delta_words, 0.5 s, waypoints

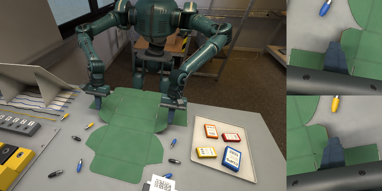R -233 517 473, -9 94 -34, -97 0 25, 0. L 128 517 389, -9 93 -35, -97 -1 23, 0. Base. Camera 581, 0 68 74, 100 0 0

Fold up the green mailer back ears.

R right 44 up 16 near 11 tipaway 0 open 1 L left 43 up 16 away 12 tipaway 0 open 1 B500500500
